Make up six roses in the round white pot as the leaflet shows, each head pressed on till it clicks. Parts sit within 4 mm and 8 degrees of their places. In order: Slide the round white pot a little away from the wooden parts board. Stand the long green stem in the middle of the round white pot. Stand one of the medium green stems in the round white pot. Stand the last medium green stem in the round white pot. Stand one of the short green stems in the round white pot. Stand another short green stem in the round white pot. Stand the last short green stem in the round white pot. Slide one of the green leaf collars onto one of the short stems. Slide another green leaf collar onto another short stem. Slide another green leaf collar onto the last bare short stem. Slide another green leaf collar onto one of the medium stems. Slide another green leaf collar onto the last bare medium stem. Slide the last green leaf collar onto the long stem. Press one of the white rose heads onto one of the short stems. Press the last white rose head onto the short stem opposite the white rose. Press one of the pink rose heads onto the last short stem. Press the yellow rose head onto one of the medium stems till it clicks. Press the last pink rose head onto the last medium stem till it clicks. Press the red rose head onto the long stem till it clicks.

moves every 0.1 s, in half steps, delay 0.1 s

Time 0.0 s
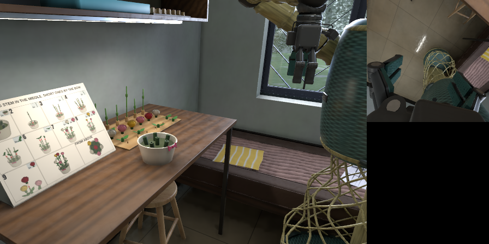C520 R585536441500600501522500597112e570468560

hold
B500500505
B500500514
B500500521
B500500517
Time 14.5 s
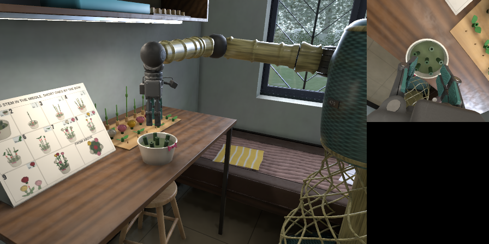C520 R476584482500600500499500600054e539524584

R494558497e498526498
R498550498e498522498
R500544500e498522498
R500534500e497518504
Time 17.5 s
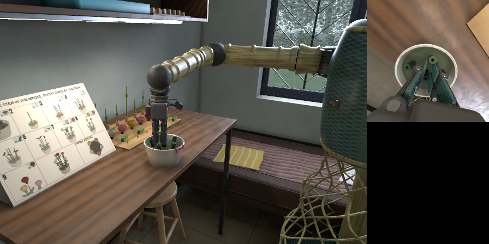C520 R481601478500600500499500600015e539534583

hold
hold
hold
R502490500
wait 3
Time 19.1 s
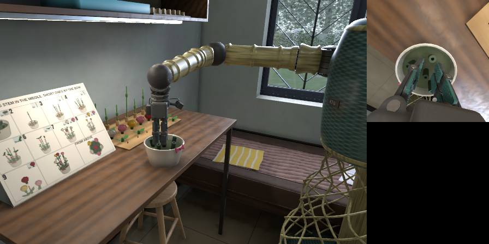C520 R481601478499600500499500600030e539533583

R500482498
R502464502
R502454512500502502500e506482515
R504456527501504504500e510482526
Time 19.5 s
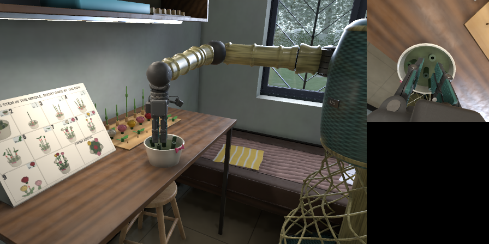C520 R481597478500600500499500600030e539531583

R499462557501504506500e519482547
R492466582501506506500e529480565
R481474598503508509500e534486572
R472480601502510510500e534490568
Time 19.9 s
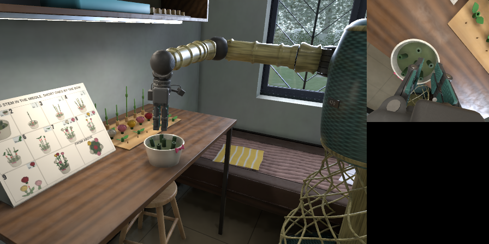C520 R480588492495600501504499600030e545527597

R465480598504512513500e535488564
R459480597504514515500e532492555
R453480594504514517500e531488549
R451482594505516517500e530492545
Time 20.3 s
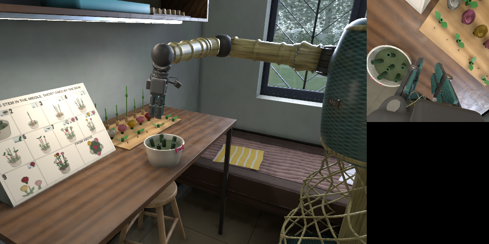C520 R472584513485599504513498599030e552524610

R447478593507516519500e528492541
R448478591507518521500e527490536
R448476589505518521500e523492532
R446474587505518521500e524492530
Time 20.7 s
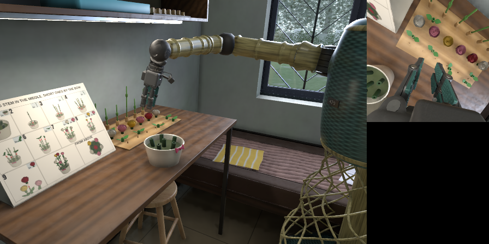C520 R462580531474596510524497597030e557523616

R444474589505518521500e520494525
R445476585505516519500e517498521
R444472587505514519500e515494519
R447472585505514517500e514498516
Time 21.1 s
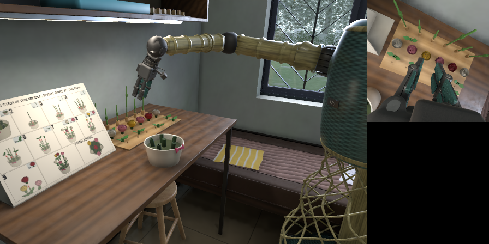C520 R448574553461590518538498592030e562522623

R449472579504512515500
R455476568504508511500
R468482550503506509500
R479488531501504506500
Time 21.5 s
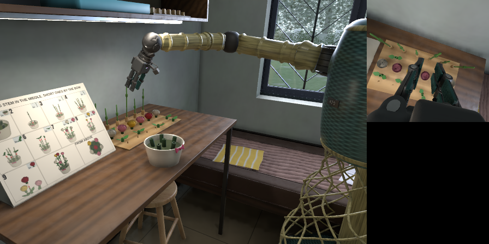C520 R438569570455586523545500589030e564521625

R490492515501502504500
hold
hold
hold
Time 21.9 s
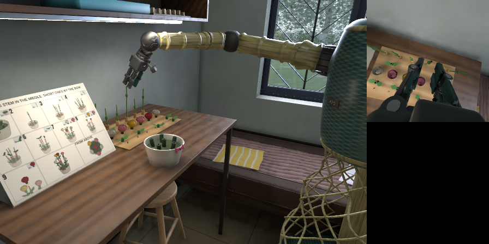C520 R436568573453585524546500589030e564520625

hold
R501500496
hold
hold
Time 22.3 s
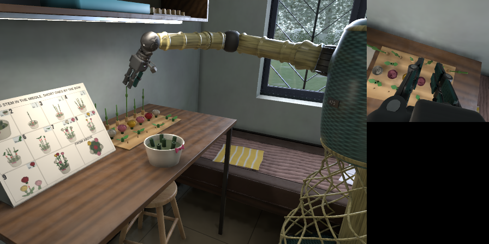C520 R436568572453585524546500589030e564520625

hold
R499514506500500502500e501514504
R494530513501500506500e505520509
R487542518501500506500e503522507
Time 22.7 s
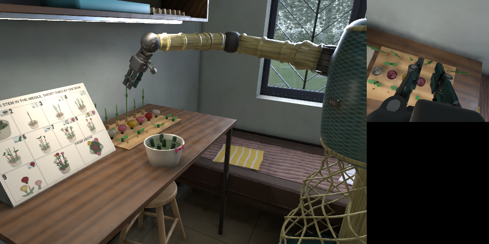C520 R436570573452584524546501589030e564521625

R481542517501500506500
R482536511
R485526506
R491514503
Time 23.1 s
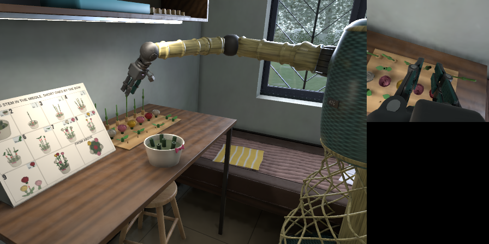C520 R432579577449582525546502589030e564526625

hold
hold
hold
hold
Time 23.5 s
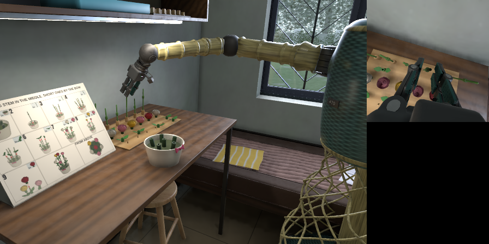C520 R431580577449582525546502589030e564526625

R500498500500500500470
hold
hold
hold
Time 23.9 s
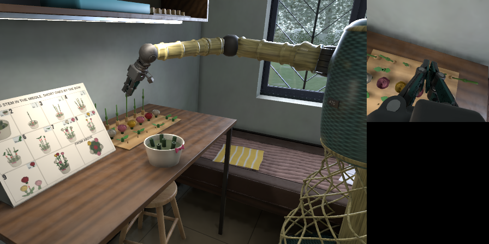C520 R431580577449582525546502589004e564526625

R502496498
R502480498
R505462497
R507454495e504490503
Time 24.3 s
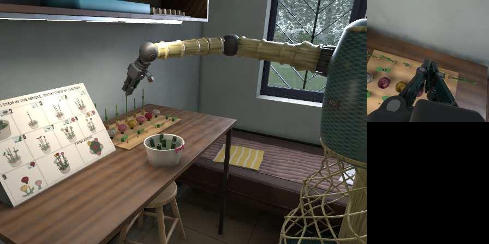C520 R431576577449582525546502589003e564524625

R510460487
R523472471
R540478449
R557480430
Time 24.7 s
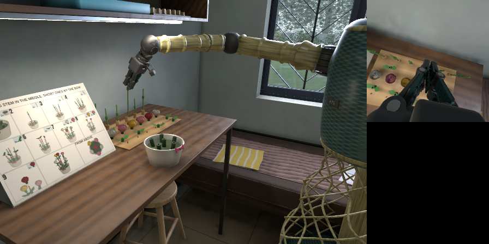C520 R435570573449582525546502589003e564522626

R567478417e502490500
R570480414e497494495
R572484414e493490491
R570484414501500496500e490488486
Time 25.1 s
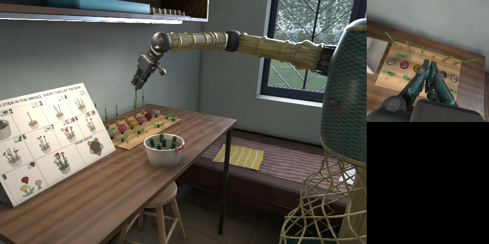C520 R449566555448582525546502589003e565520626

R570482412e485486479
R571482408e482484475
R568484409e478484470
R567484407499500496500e475480464
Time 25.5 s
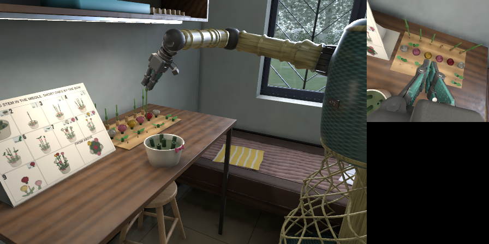C520 R464562537449583525546501589003e562517622

R563482408e472480457
R561482404e467486450
R559482402500502498500e464484444
R554484401e463480438
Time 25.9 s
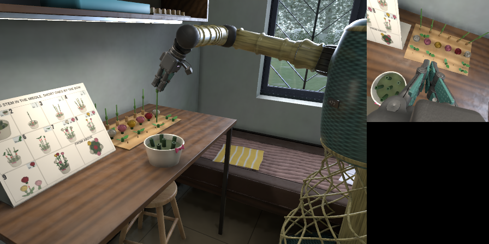C520 R479558514451584525546501589003e555512611

R550484398500500498500e462482431
R542482395e461474421
R532482394500500498500e467448412
R518484396500500498500e471448411
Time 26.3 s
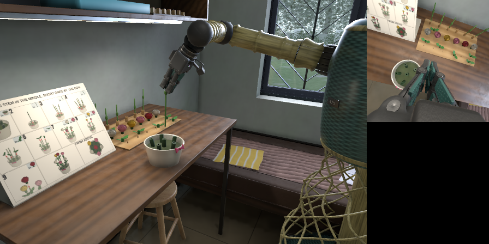C520 R488555495452584525547501589003e548509599

R504490406e473472415
R492502432e479494440
R486508459e486502461
R491508482
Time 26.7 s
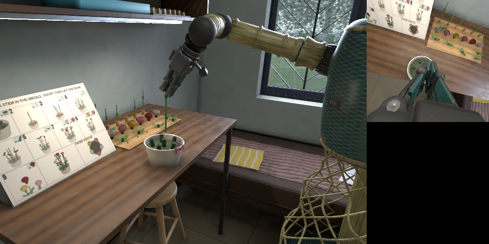C520 R487554477453584525547500588003e542502580

hold
hold
hold
hold
hold
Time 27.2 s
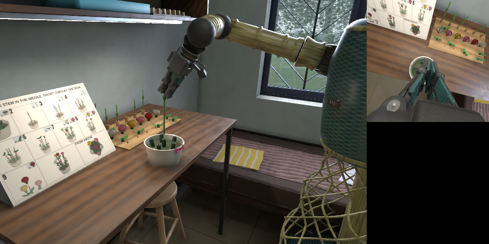C520 R487555476452584525546500589003e542502579

hold
R500500502
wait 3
R502502500
R502506500
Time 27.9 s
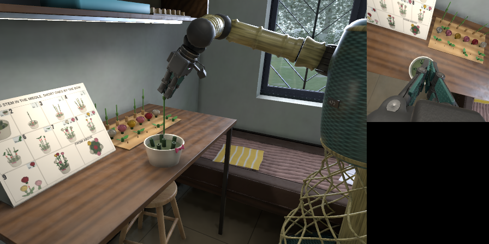C520 R487555476452584525546500589003e542502579

R500510502
R500510502
R500510500498500500500
R500510500
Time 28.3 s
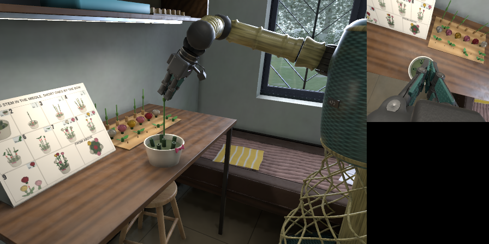C520 R487557477452584525547500589003e542503580

R500510500
R500510500
R502510500
R502510500e498512502
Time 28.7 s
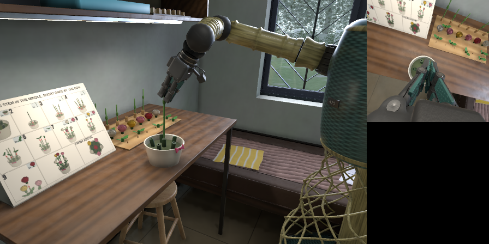C520 R487559477452585524546501589003e542504580

R500510500
R500510498
R500510498
R502512498
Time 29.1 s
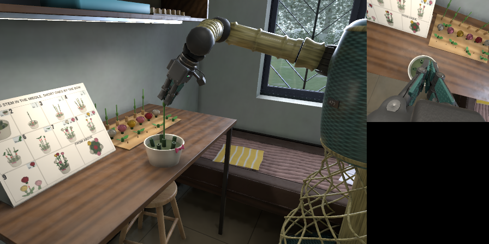C520 R487562477452585524547501589003e541506580

R500512500
R500512500
R500510500
R500510498
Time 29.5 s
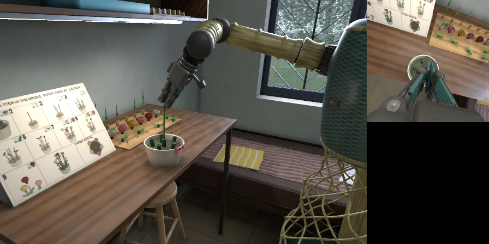C520 R487564477452585524547501588003e541506580

R500510500
R500510500
R502508500
hold
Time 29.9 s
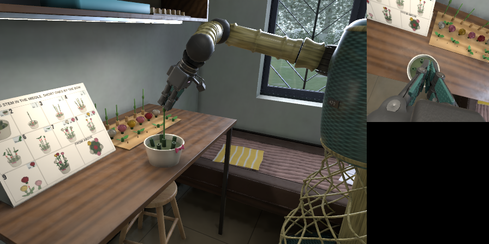C520 R487566477453585524547501589003e541507580

hold
hold
R500500500500500498524
hold
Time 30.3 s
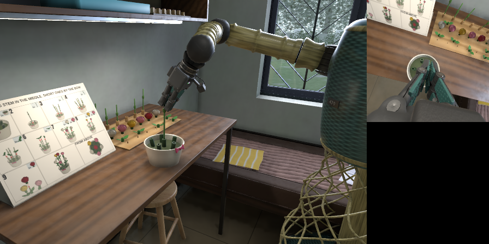C520 R487567477452584524546501589003e541507580

hold
R500498498
R500494498
R500478500e501498504
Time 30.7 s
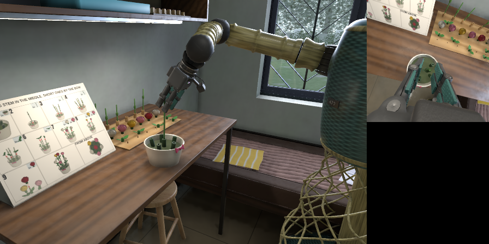C520 R487567477453585524546501589030e541507580

R496458501e504488503
R485440506e506476501
R472430512498500498500e509470505
R456442524e508482511
